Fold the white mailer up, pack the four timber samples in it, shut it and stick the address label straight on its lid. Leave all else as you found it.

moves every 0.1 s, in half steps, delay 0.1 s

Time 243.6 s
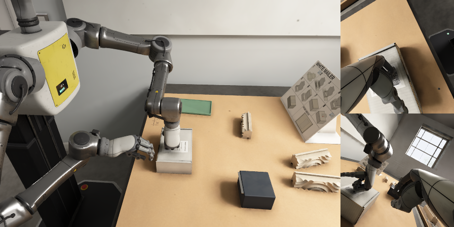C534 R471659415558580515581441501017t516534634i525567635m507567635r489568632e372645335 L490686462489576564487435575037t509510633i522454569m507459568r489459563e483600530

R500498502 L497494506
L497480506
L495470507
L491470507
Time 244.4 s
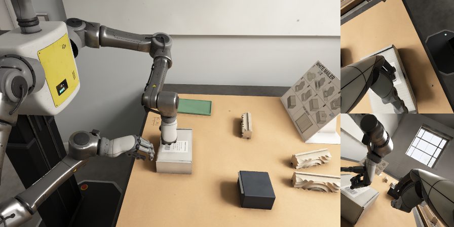C534 R471659415558580515581441501017t516534634i525567635m507567635r489568632e372644335 L485681465489576565487435574038t509510633i522454569m507458570r489459563e483598535

L492522505
L496522500
L498520500
L498516502
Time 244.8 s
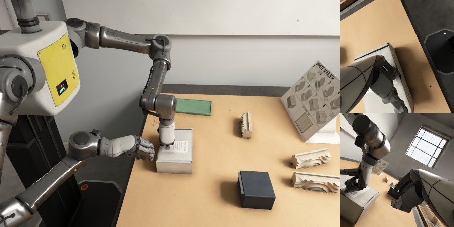C534 R472659415558580515581441501017t516534634i525567635m507567635r489568632e372644335 L484686465489575565487434574038t509510633i522454569m507458569r489459563e482601534

L498512504
hold
Lm500499502
hold
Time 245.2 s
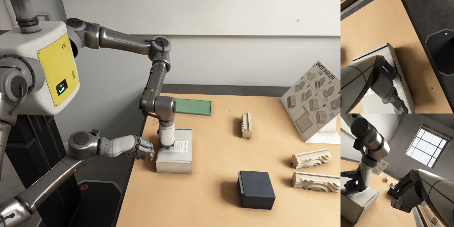C534 R471659415558580515581441501017t516534634i525567635m507567635r489568632e372644335 L484687465489576564487435575037t509510633i522454569m507460566r489459563e482601534

hold
Rt499496500i500503500m500503500r500503500 L499486508
Rt499493500i500507500m500507500r500507500 L499464508
Rt498490499i500510500m500510500r500510500 L498442504
Rt498490499i500511500m500511500r500511500 L496432504
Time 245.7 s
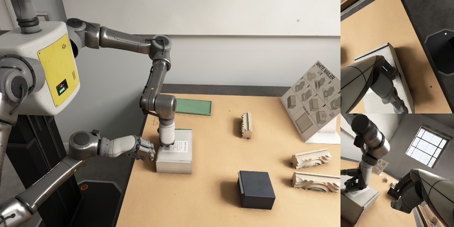C534 R472659415558580515581441501027t515529634i525572635m507572635r489573632e372645335 L485682466489576564487435575038t509510633i522454569m507459569r489459563e483597536

Rt498489500i500511500m500511500r500511500 L504428522498496498500
Rt498489500i500511500m500511500r500510500 L512430545494490499500e499448556
Rt498489500i500510500m500510500r500510500 L521446574490482497500
R498498504500500500500t498489500i500510500m500510500r500511500 L527462596488476495500
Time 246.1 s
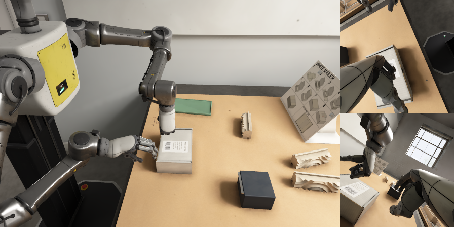C534 R471659415558580516581441501055t513515634i525587635m507587635r489587632e372645335 L486668471487578561482437576038t509510633i522454569m507459569r489459563e482587548

Rt498489500i500511500m500511500r500511500 L528474606488476495500
Rt498490500i500511500m500511500r500511500 L528476604486476495500
R498500500500500500500 L528476604486476495500
L529474602488476495500
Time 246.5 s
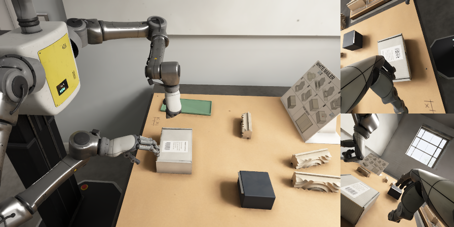C534 R471659415558580516581441501082t511502634i525600635m507600635r489601632e372645335 L492662492481585550466447578038t509510633i522454569m507459569r489459563e472583573

L527476598488476495500
L526478590488478495500
L519482575489482495500
L513486555494486497500e466482541
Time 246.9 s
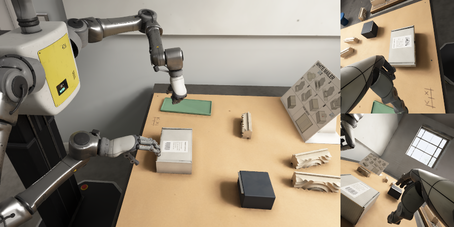C534 R471659415558580516581441501086t510500634i525602635m507602635r489603632e371644335 L498658511477590538452456576038t509510633i522454569m507459569r489459563e460579590

L507492530e484484520
hold
L498498500500500500500
L498498498
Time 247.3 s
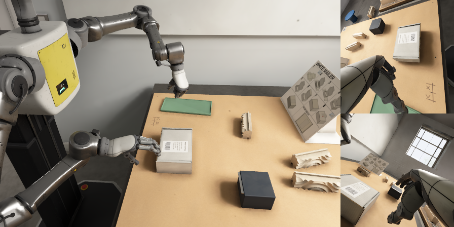C534 R471659415558580516581441501086t510500634i525602635m507602635r489603632e372644335 L499657517476591535448458574038t509510633i522454569m507459569r489459563e457577593

hold
hold
R498498498
hold
hold
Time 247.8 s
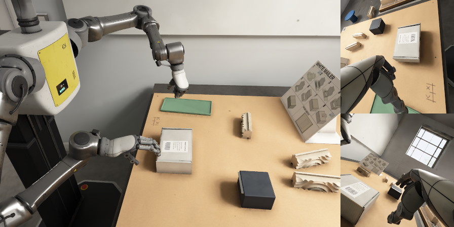C534 R471659415558580516581441501086t510500634i525602635m507602635r489603632e371644335 L499657517476591534448458574038t509510633i522454569m507459569r489459563e457577593

hold
Li500503504m500500501
Li499507526m499501512r500502505
Li501488555m498488543r499502528
Li503447560m498455560r499479558
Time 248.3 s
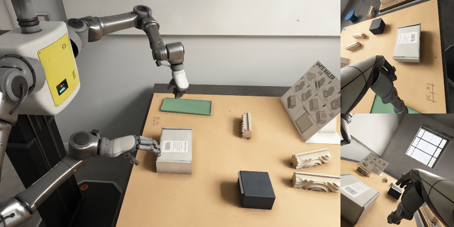C534 R471659415558580516581441501086t510500634i525602635m507602635r489603632e371644335 L499657517476591534448458574034t509510633i521461600m507460587r489463573e458577593

Li503435537m500432548r499441560
Li502447508m501444521r500435536
Lm502471503r501456509
Li500491498m501489500r501482499
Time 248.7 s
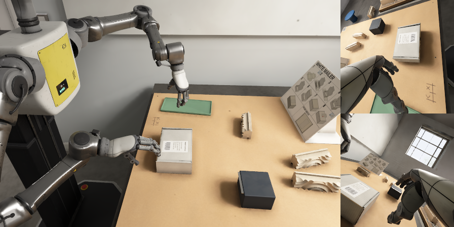C534 R471659415558580516581441501086t510500634i525602635m507602635r489603632e371644335 L499657517476591534448458574103t509510633i525390636m506392635r489399633e458577593

Lr500488499
Lm500498500
hold
hold
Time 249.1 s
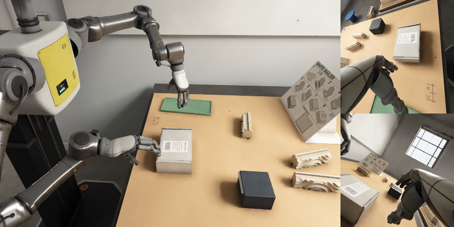C534 R471659415558580516581441501086t510500634i525602635m507602635r489603632e371644335 L499657517476591534448458574104t509510633i525389635m507387635r489387632e458577593

hold
hold
hold
hold
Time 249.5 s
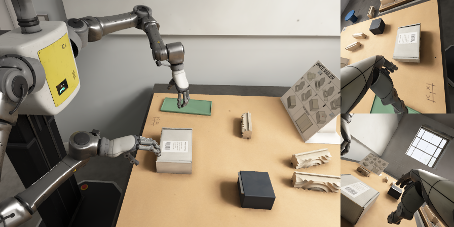C534 R471659415558580516581441501086t510500634i525602635m507602635r489603632e371644335 L499657517476591534448458574104t509510633i525389635m507387635r489387632e458577593

hold
hold
hold
hold
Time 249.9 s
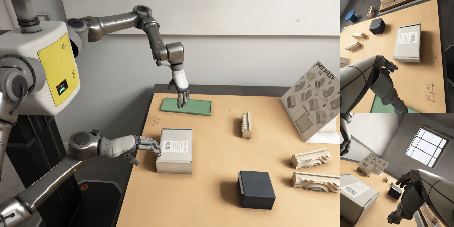C534 R471659415558580516581441501086t510500634i525602635m507602635r489603632e371644335 L499657517476591534448458574104t509510633i525389635m507387635r489387632e458577593

done
